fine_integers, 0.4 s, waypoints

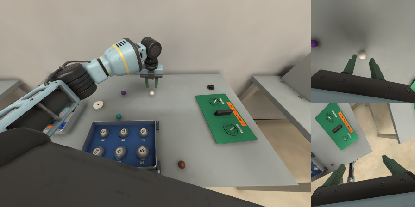R 409 -402 1150, 0 0 -100, 0 -100 0, 110. L 632 153 887, 0 1 -100, 24 -97 -1, 39. Base. Camera 194 19 1287, 61 15 -78, 25 -97 0
40945,-40192,115048,31410,-2,1,11000,63216,15300,88669,-31127,-3765,56,3863,0,0,0

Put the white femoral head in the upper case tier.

40948,-40227,115028,31417,0,0,11000,62303,15115,83829,-31137,-3762,42,3863,7,-28,-3
